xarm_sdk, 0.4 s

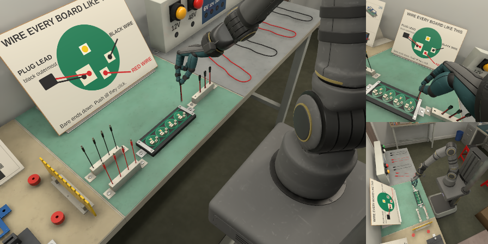R 449 -47 140, 5 47 -88, 100 -7 2, 0, tips 13 31 104, 14 45 106, 5 37 56. Base. Camera 18 404 635, 47 -49 -73, -75 -66 -4
arm.set_servo_cartesian([448.9, -46.7, 140.1, 179.0, -28.3, 86.4])
arm.set_gripper_position(0)
arm.move_thumb(12.8, 31.4, 104.2)
arm.move_index(14.0, 44.7, 105.6)
arm.move_middle(5.5, 36.6, 55.7)
base.move(0.0, 0.0, 0.0)

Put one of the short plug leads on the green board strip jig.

arm.set_servo_cartesian([433.7, 65.1, 136.7, 177.4, -28.3, 86.3])
arm.move_thumb(13.8, 37.6, 102.4)
arm.move_index(14.7, 38.7, 103.1)
arm.move_middle(5.4, 36.6, 55.5)
